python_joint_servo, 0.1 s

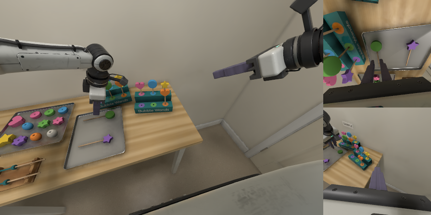R joints 121 96 -93 138 89 -65 25, 429 -293 239, 71 28 -65, 37 -93 0, 0. L joints 109 14 -120 79 96 -88 -26, 540 184 63, 9 41 -91, -99 -6 -12, 20. Torso joints 338. Base. Camera 146 -20 445, 65 -17 -74, -25 -97 0
right.servo_j([2.113, 1.683, -1.621, 2.417, 1.559, -1.136, 0.434])
right.gripper.move(0.000)
left.servo_j([1.900, 0.253, -2.096, 1.381, 1.679, -1.540, -0.461])
left.gripper.move(0.020)
torso.move(0.338)
base.move(0.000, 0.000, 0.000)

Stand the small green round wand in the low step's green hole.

left.servo_j([1.894, 0.251, -2.097, 1.383, 1.674, -1.535, -0.455])
